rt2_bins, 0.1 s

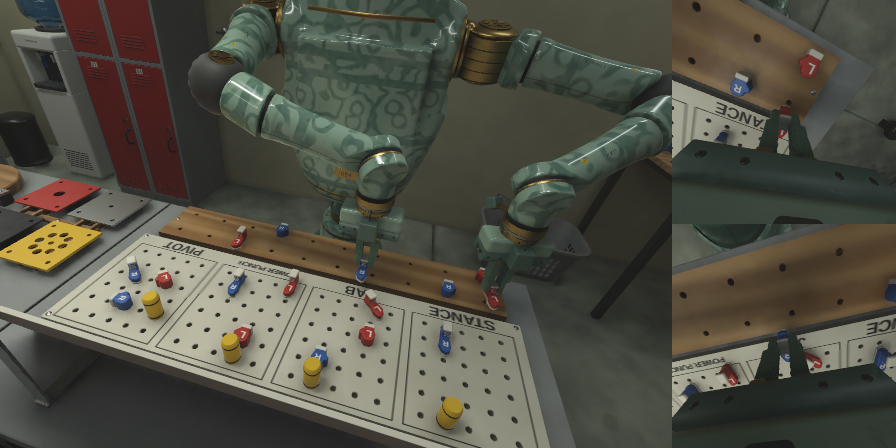R 351 94 898, -1 1 -100, 1 100 1, 14. L 336 343 895, 0 -1 -100, -20 98 -1, 14. Base. Camera 853 128 1326, -80 -16 -58, -25 96 8

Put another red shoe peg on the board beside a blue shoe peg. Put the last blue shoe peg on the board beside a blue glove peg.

0 142 121 129 128 128 128 255 137 126 129 128 128 141 255 128 128 128
